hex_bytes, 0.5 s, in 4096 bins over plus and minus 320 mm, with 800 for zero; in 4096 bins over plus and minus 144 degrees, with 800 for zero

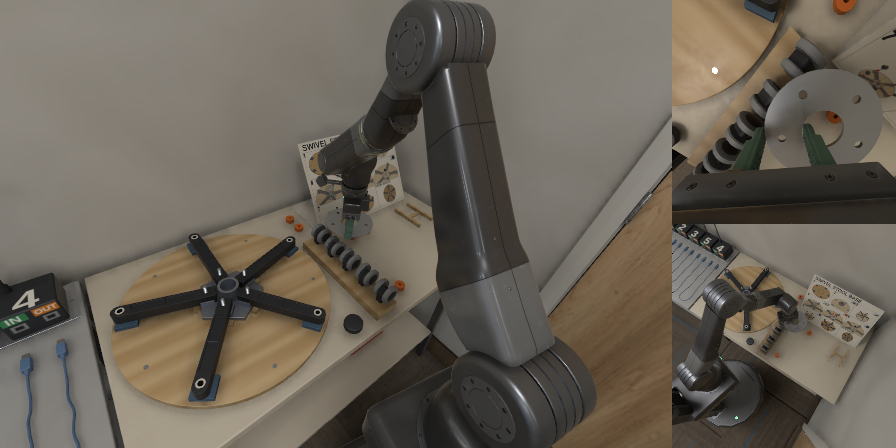R 82 540 686, 0 100 0, 8 0 100, 47. Base. Camera 641, 5 61 79, 100 -9 0

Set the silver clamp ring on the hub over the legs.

A915AF7E6800800800B99800800800
